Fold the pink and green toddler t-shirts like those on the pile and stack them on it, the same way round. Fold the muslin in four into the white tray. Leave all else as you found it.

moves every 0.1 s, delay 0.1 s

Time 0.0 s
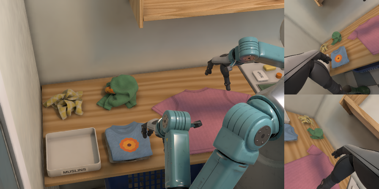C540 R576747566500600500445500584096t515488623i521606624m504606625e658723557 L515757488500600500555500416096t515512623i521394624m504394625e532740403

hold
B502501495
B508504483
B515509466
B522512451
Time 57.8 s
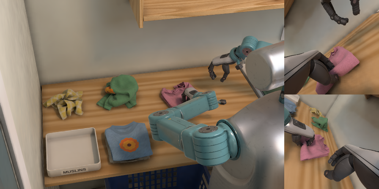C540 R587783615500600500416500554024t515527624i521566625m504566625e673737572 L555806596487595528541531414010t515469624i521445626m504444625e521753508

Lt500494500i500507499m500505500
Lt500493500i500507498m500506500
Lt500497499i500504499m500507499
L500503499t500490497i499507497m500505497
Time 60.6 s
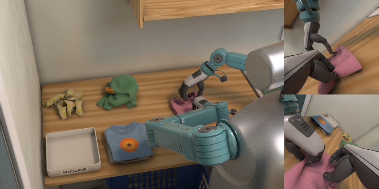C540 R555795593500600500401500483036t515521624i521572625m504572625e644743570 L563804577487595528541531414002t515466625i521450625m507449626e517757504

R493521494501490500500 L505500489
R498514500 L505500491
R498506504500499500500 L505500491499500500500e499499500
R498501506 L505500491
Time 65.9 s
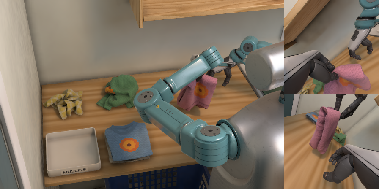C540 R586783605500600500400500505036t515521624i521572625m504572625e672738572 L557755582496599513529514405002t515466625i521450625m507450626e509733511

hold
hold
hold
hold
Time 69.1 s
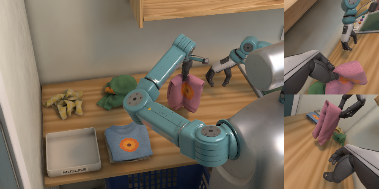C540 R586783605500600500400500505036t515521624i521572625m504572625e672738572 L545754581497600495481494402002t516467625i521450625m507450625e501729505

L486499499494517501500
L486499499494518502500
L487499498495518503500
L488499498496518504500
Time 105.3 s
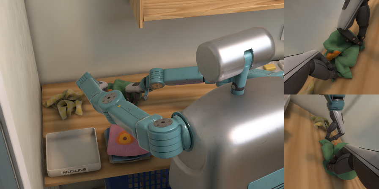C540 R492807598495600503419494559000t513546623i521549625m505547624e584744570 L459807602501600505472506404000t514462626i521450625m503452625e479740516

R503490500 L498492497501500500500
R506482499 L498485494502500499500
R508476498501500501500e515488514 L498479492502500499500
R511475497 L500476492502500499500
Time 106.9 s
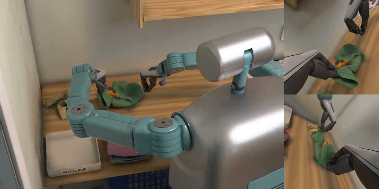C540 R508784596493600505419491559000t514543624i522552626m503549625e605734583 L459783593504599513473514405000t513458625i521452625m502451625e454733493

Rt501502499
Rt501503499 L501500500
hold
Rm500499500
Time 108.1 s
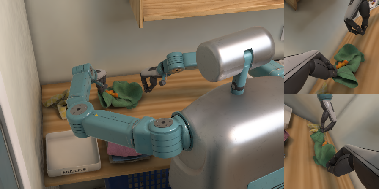C540 R509784596493600505420492559000t513542623i522549625m504550625e605734583 L460783593504599513473514405000t513458625i521452625m502451625e455733493

B473481454
R503498499500500501500 L504498499 B466477443
R501499499 B464475440
B467477444
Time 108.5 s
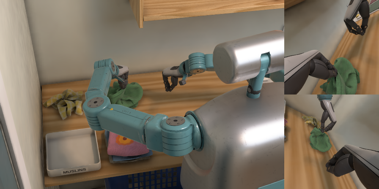C540 R537784598494600506428492569000t513542623i522549625m504550625e631734573 L488783601506599513461514409000t513458625i521452625m502450625e470733503

B474481454
B483487469
Rt500502499 B493495487
hold
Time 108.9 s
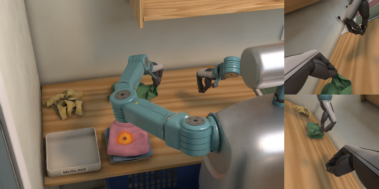C540 R569784595494600507438491578000t513542623i522549625m504550625e658735557 L521782605507599512448514416000t513458625i521452625m502450625e489733511

hold
hold
hold
hold
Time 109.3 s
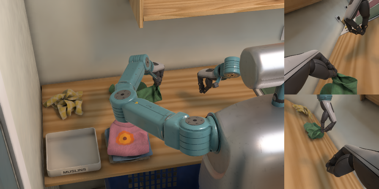C540 R568784595495600507438491578000t513541623i522548625m504550625e658735557 L520783606507599512448514416000t513458625i521452625m502450625e489733511

hold
hold
hold
hold
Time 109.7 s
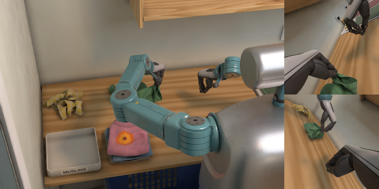C540 R568784595495600507439491578000t513541623i522548625m504550625e658735557 L520783606507599512448514416000t513458625i521452625m502450625e489733511

hold
R504500501500499500500i501504501 L505499501
R510499502500497500500t500496500i501509502m500505501 L512498502501499499500
R520498503500494501500t500482501i503522503m499518501 L523496504502498499500
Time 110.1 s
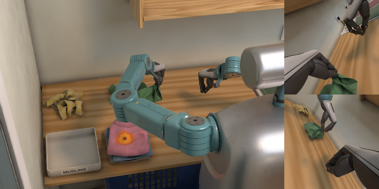C540 R570784595495600507438491578000t513541623i522549625m504550625e659735557 L522783606508599512448514416000t513458625i521452625m502450625e489733511

R527498504501492501500t500471501i503529502m499524502 L531493504503497499500
R533499504501491501500t501476500i501525501m500522500 L536489504503497498500
R535499503501490501500i499516498m501513499 L537486504504496498500
R535499502501489501500t501496500i497507498 L535485503504496498500
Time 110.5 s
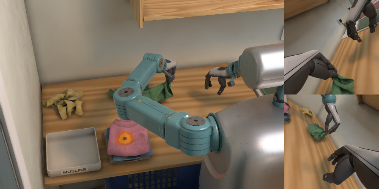C540 R582783597492599507429489570047t513514624i524577628m503576626e671734556 L535779608509598516452519414000t513458625i521452625m502450625e491732513

R534499501500489501500i498502498e534491492 L534483501504496497500
R534499500500489501500t501501500 L531481499505497497500e504493505
R533499500501489501500i499499499 L530478497506497497500
R532500499501489501500 L529474493507497496500
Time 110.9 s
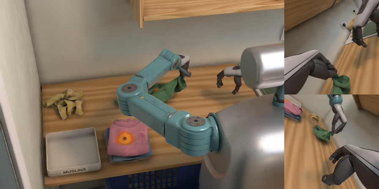C540 R596783597490599507419487557052t514513624i522581626m504579625e686731553 L549771609511596524458526413000t513457625i521452625m502450625e493730516

R532501498501490501500 L528470490507497496500
R531501496501493503500t501501501 L522469486508498496500
R531502494502495505500 L517468483508498496500
R531505490503496505500 L510470480508497496500
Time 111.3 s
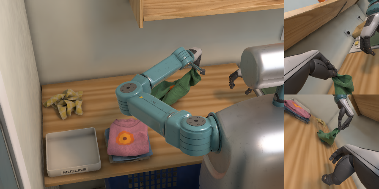C540 R609783596485599508413483546051t515514624i521580625m504579625e698730547 L560759604515592535463538416000t513457625i521452625m502450625e493729516

R531507488503497506500 L506471478509496496500
R531509485503497506500 L504471476510496496500
R530511483503497506500 L504471474510496496500e489500490
R528512482502497506500 L505473474509497497500e491499492
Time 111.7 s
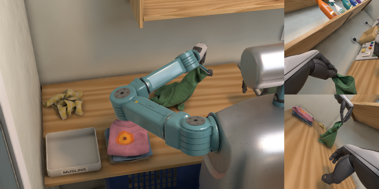C540 R623786591476596512413473541050t515514625i521580625m504579625e710731537 L563745595518586549470552420000t513457625i521452625m502450625e488731511

R525511484502498505500 L505476476508497497500
R517507488502498503500 L503483482505498498500
R510505492501499502500 L502490488503499499500
R505503496 L501495495
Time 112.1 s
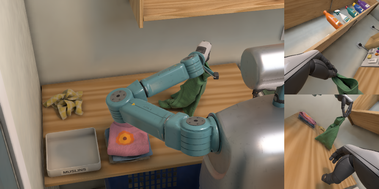C540 R631790585469594514414466537050t515514625i521580625m504579625e719732527 L565736586519579558475561425000t513457625i521452625m502450625e485731509

L500499499
hold
hold
hold
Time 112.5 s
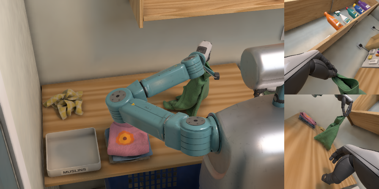C540 R632790584469594514414466537050t515514625i521580625m504579625e720732525 L565735586519579558475561425000t513457625i521452625m502450625e485731508

hold
R499500500
R499500500500499500500
R499500500
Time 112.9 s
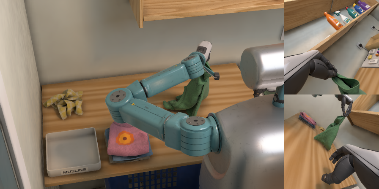C540 R632790584469594514414466537050t515514625i521580625m504579625e720732525 L565735586519579558475561425000t513457625i521452625m502450625e485731508

hold
hold
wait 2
R500499500 L500499500
R500494500e500498498 L500494499e504504499
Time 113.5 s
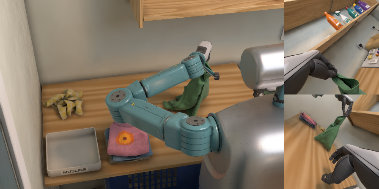C540 R632790584469594513413466537050t515514625i521580625m504579625e719732526 L565735586519579558475561425000t513457625i521452625m502450625e485731508

R500488500e499496495 L501487499e507504498
R500483499e499493494 L501482499501500500500e508499496
R500478499e499489493 L500478499e508494497
R500473500e499487494 L499473500e508490498
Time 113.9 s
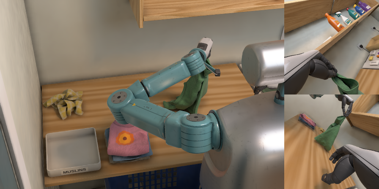C540 R632785584469594513413466537050t515514625i521580625m504579625e719731524 L565730585519579559475562425000t513457625i521452625m502450625e488731508

R500474500e499486494 L500474500e508488498
R501478500e498486495 L500478500e506486497
R500480500e498485496 L500480500e505486497
R499480500e498486497 L500479500e506486498
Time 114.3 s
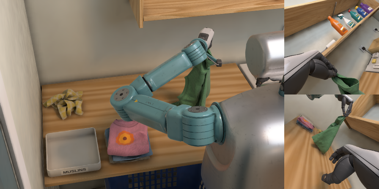C540 R632774584469594513413466537050t515514625i521580625m504579625e719725522 L565720585519579559475562425000t513457625i521452625m502450625e490726506

R500481500e498486496 L500481500e505486498
R501480501e498486496 L500480500e505486498
R500481500e498486496 L500481500e505486497
R499480500e498485496 L500479500e505485498
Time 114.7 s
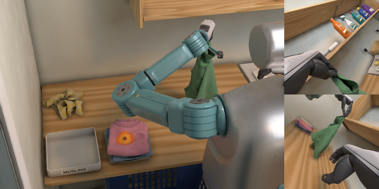C540 R632766584469594513413466537050t515514625i521580625m504579625e718719520 L565711585519579559475562425000t513457625i521452625m502450625e493720505

R500480500e498485497 L500480501e505485498
R500481500e498486496 L500481501e505486498
R500482500e498487496 L500481500e505486498
R500480500e497487497 L500481500e506487498
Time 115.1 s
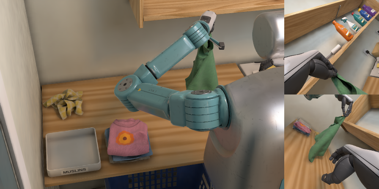C540 R632757584469594513413466537050t515514625i521580625m504579625e717713519 L565702585519579559475562425000t513457625i521452625m502450625e495714504

R500480500e497487496 L500481500e507488498
R500483500e496489496 L500483500e507489497
R500488500e496492496 L500488500e507492496
Re496499496 L500494501e506499498
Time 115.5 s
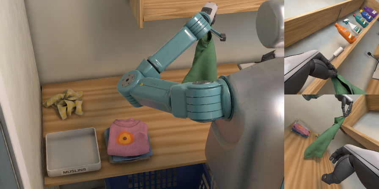C540 R632749584469594513413466537050t515514625i521580625m504579625e715707518 L565694585519579559475562425000t513457625i521452625m502450625e497708503

Le505503500
hold
hold
hold
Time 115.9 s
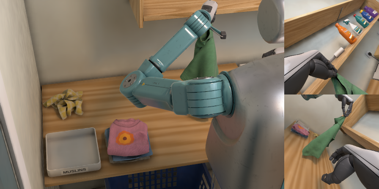C540 R632748584469594513413466537050t515514625i521580625m504579625e714707517 L565693586519579559475562425000t513457625i521452625m502450625e499709503

L500499499
R500499500
hold
hold
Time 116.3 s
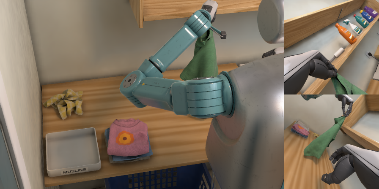C540 R632748584469594513413466537050t515514625i521580625m504579625e714707517 L565693586519579559475562425000t513457625i521452625m502450625e499709503

hold
hold
hold
hold
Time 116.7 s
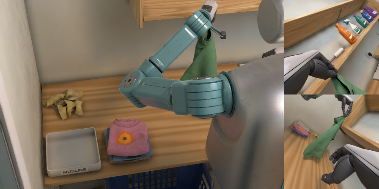C540 R632748584469594513413466537050t515514625i521580625m504579625e714707517 L565693586519579559475562425000t513457625i521452625m502450625e499709503

hold
hold
hold
hold
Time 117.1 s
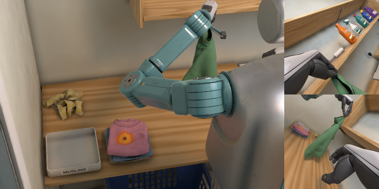C540 R632748584469594513413466537050t515514625i521580625m504579625e714707517 L565693586519579559475562425000t513457625i521452625m502450625e499709503

hold
hold
hold
hold
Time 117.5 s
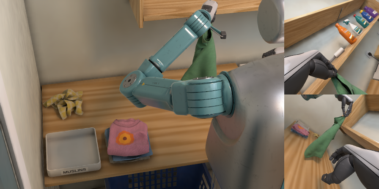C540 R632748584469594513413466537050t515514625i521580625m504579625e714707517 L565693586519579559475562425000t513457625i521452625m502450625e499709503

hold
hold
hold
hold
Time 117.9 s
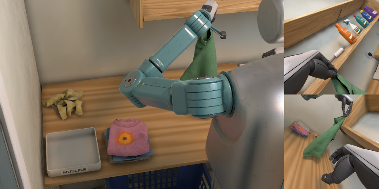C540 R632748584469594513413466537050t515514625i521580625m504579625e714707517 L565693586519579559475562425000t513457625i521452625m502450625e499709503

hold
hold
hold
hold
hold
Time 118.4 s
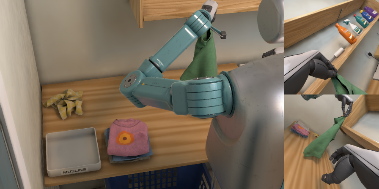C540 R632748584469594513413466537050t515514625i521580625m504579625e714707517 L565693586519579559475562425000t513457625i521452625m502450625e499709503

hold
hold
hold
hold
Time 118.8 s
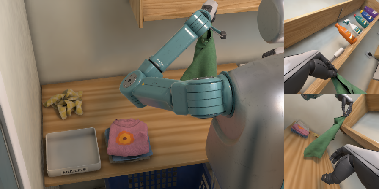C540 R632748584469594513413466537050t515514625i521580625m504579625e714707517 L565693586519579559475562425000t513457625i521452625m502450625e499709503

hold
hold
hold
L499499500500501500500
L499499499500503499500
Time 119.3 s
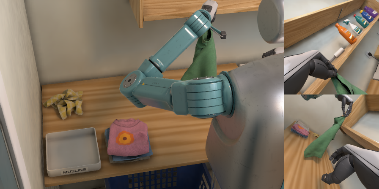C540 R632748584469594513413466537050t515514625i521580625m504579625e714707517 L565693586519579559475562425000t513457625i521452625m502450625e499709503

L497499499500506499500
L496498499501508499500
L494496498502511499500
L494496497502513498500
